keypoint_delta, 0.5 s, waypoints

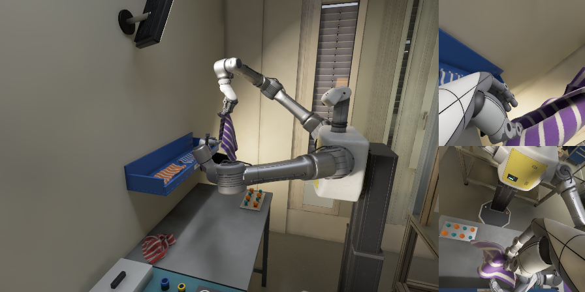R 33 189 1318, -33 89 31, 65 45 -61, 0, tips 17 43 135, 27 54 136, 6 54 136, -11 51 131. L -20 346 1320, 71 5 71, 71 1 -71, 30, tips 15 -28 134, 25 -74 135, 7 -74 135, -11 -74 131. Base. Camera 831, 0 28 96, 100 1 0

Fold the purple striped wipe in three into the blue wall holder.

R499501499497497504503501499t502523490i494486494m500492496r500500500 L511500516494500505500500498t500500500i500500500m500499500 B500500500
